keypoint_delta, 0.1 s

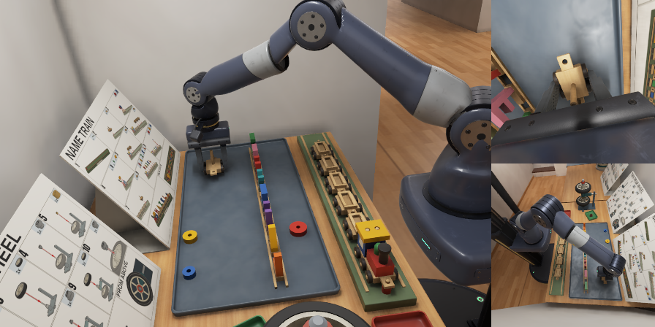R -149 572 940, -1 100 0, -100 -1 -8, 53. Base. Camera 601, -5 52 85, 99 10 0

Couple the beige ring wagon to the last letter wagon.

R509467503489500500510500501 B500500500
